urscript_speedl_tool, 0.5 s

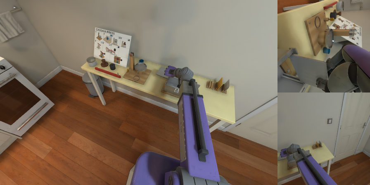R 252 659 675, 33 72 61, -90 6 42, 0, tips 15 41 122, 23 55 121, 7 54 122, -8 28 65, -17 31 57. Base. Head 16 53. Camera 817, 0 80 60, 100 0 0

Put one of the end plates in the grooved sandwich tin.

speedl(in_tool([0.076, 0.006, 0.071, 0.00, -0.06, -0.01]), a=5)
rq_move(255)
set_thumb([0.000, 0.000, 0.000])
set_index([0.000, 0.000, 0.000])
set_middle([0.000, 0.000, 0.000])
set_ring([0.000, 0.000, 0.000])
set_little([0.000, 0.000, 0.000])
set_base([0.000, 0.000, 0.000])
set_head([0.00, 0.00])
